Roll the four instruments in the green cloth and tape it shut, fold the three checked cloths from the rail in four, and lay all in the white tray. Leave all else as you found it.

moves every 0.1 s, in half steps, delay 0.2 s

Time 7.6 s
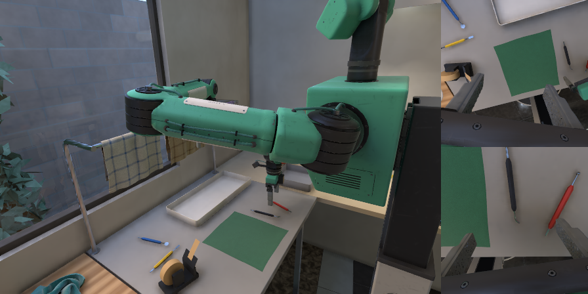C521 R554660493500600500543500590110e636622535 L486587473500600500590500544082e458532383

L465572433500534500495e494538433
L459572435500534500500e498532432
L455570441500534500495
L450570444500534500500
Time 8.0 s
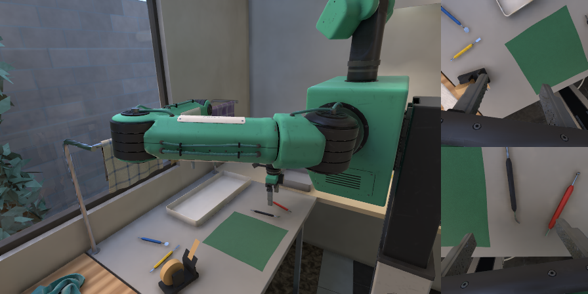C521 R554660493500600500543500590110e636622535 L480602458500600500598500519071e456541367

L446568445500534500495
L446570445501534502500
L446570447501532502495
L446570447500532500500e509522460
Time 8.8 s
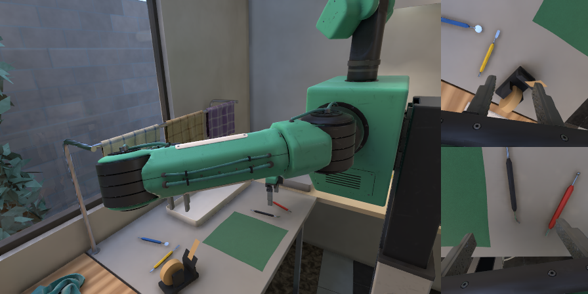C521 R554660493500600500543500590110e636622535 L456634434501600500595499470050e458554344

L445578479501526502496
L451572492501520502500
L460564500501516502500
L471544502501510502500
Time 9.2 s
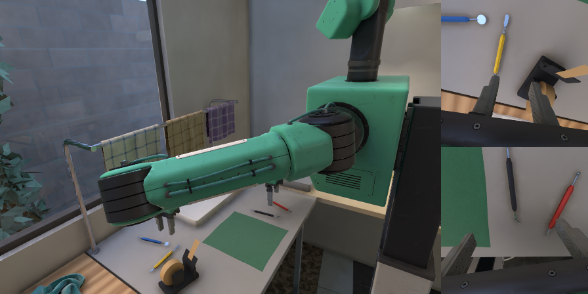C521 R554660493500600500543500590110e636622535 L444651427500600500586500449041e459560342

L484526501500506500500
L494510500
hold
hold
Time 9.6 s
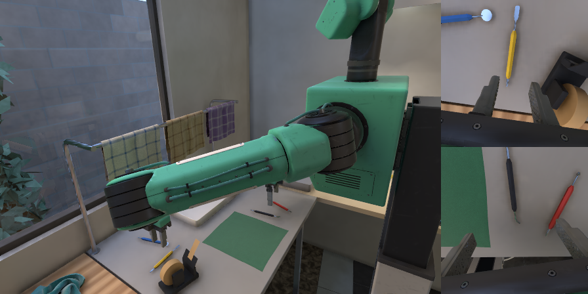C521 R554660493500600500543500590110e636622535 L437662427500600500581500442041e459565346

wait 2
L504496501
hold
L504496501
hold
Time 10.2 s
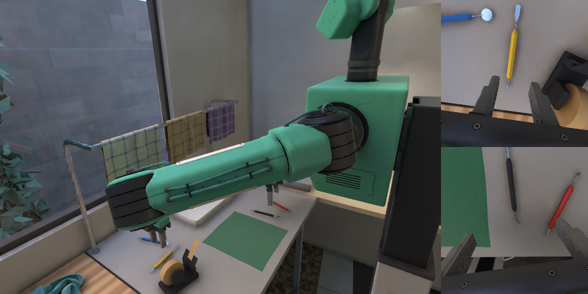C521 R554660493500600500543500590110e636622535 L436662428500600500581500442041e459565346

hold
R499504502500500500493 L502502501501500502497
R495510504500502500473 L503508503501498502495
R488520508500504500500 L502520506
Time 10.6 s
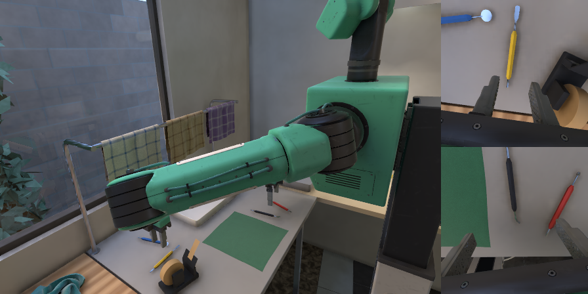C521 R554660493500600500543500590108e636622535 L437662428500600500581500442039e459565346

R482530510501504502473 L501530510498496501497
R477538513501506502500 L502538512498496501500e499518530
R475544514502506499473 L502542512500496500500e499520532
R477544513502506499500 L503544510
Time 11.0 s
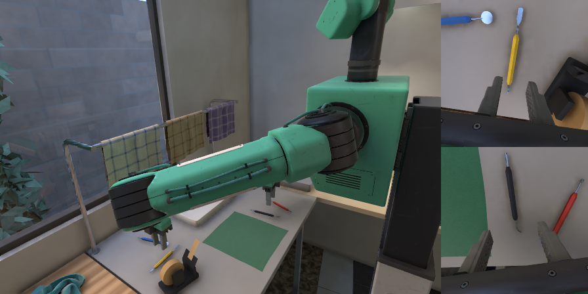C521 R551664495500600500545500589062e635623534 L437666429500600500582500443033e459568349

R480546510501504502496 L502544508501498502497
R488548508 L502540506501498502500
R495546506500502500500 L503534503
R499536502 L503524503
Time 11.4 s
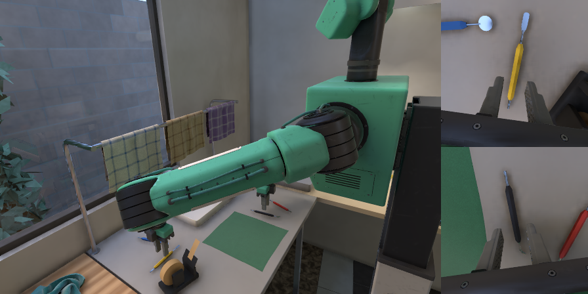C521 R545675498500600500549500587032e632625532 L437677432499600500584500445030e459572354

R500522500 L502512501
L502504499
R501500498
hold
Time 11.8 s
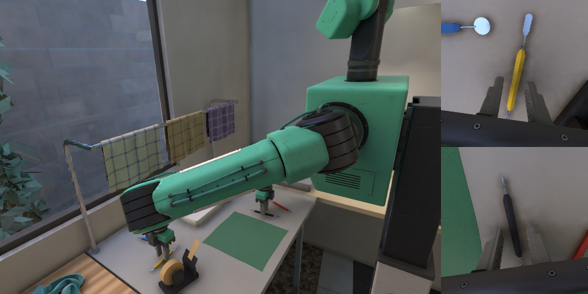C521 R544682498500600500549500587032e632626530 L437682432499600500584500446030e460576357

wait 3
R502498501
hold
R502500501
hold
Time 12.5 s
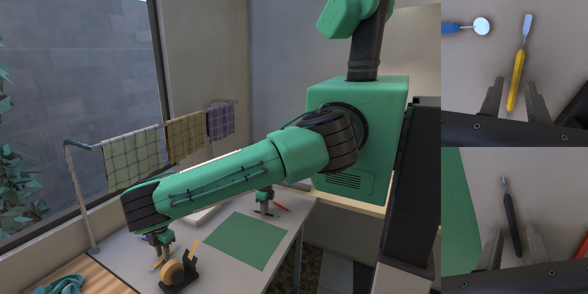C521 R544682498500600500549500587032e633626530 L437683432499600500584501446030e460576357

hold
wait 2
L502502499
R502498499 L502504499
L502504499
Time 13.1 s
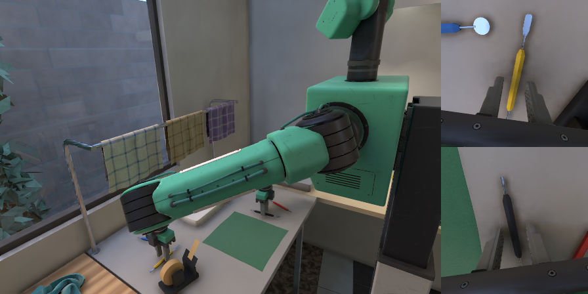C521 R544683499500600500549500587032e633626530 L437683432499600500584501446030e460576357

L502504499
L502504499
L502504499
L502504499
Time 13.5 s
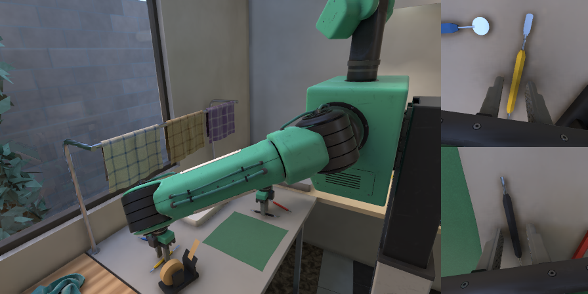C521 R544683499500600500549500587032e633626530 L437684432499600500584500446030e460577357

L502504499
L502502499
L502502499
L502504499
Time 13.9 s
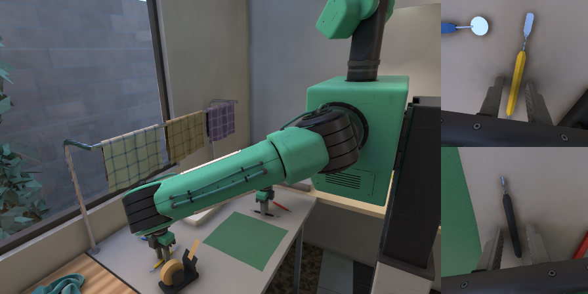C521 R544683499500600500549500587032e633626530 L437685432499600500584500446030e461578357

L502504499
L502504501
L502498499
L502498501
